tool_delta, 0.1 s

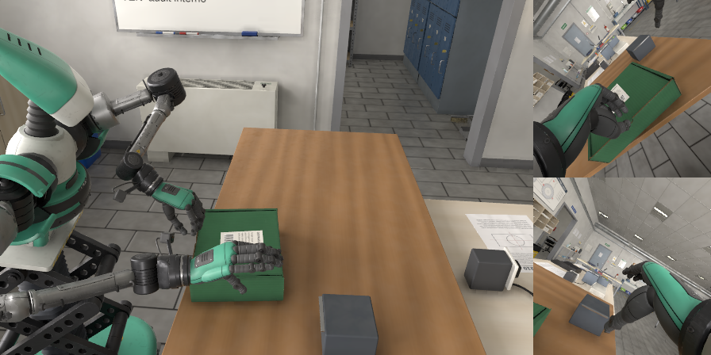R -13 603 676, 80 58 12, 59 -81 -1, 96, tips 15 -12 123, 21 106 124, 4 106 126, -13 107 122, -28 104 102. L -198 682 921, 23 97 -3, -95 23 22, 12, tips 15 -33 124, 21 -61 125, 4 -60 125, -12 -61 121, -28 -63 109. Base. Camera 1597, 0 49 87, 100 -1 0

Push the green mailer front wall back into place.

R500500500t500500500i500499500m500500500r500500500l501500500 L505521507505497485499t500500500i500500501m500500500r500500500l500500500 B500500500
